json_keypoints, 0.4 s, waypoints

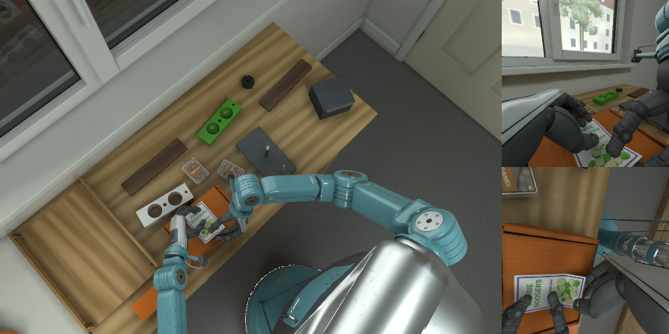R 433 58 105, 31 79 -53, -63 -25 -74, 16, tips 15 31 124, 21 63 125, 4 62 125. L 503 64 100, -1 -71 -70, -95 22 -21, 24, tips 15 -28 125, 21 -66 126, 4 -67 125. Base. Camera 257 155 1319, 20 -25 -95, -69 -72 4
{"right": {"points": [395.2, -36.7, 168.4, 444.0, 62.7, 118.6, 421.2, 53.7, 91.7], "thumb": [15.0, 31.3, 124.2], "index": [21.0, 62.9, 125.3], "middle": [4.3, 62.2, 125.3]}, "left": {"points": [504.0, 149.7, 184.2, 482.3, 69.1, 95.3, 524.1, 59.5, 104.6], "thumb": [15.1, -27.6, 124.5], "index": [21.4, -66.3, 125.6], "middle": [4.2, -66.7, 125.1]}, "base": [0.0, 0.0, 0.000]}

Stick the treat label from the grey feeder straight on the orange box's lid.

{"right": {"points": [395.2, -36.5, 168.4, 443.9, 62.9, 118.6, 421.2, 54.0, 91.8], "thumb": [14.8, 31.4, 124.2], "index": [21.0, 62.8, 125.3]}, "left": {"points": [504.8, 150.0, 172.7, 483.0, 69.4, 83.8, 524.9, 59.7, 93.1], "thumb": [14.5, -27.1, 124.5], "index": [21.4, -66.5, 125.7], "middle": [4.2, -66.8, 125.0]}, "base": [0.0, -0.1, 0.000]}
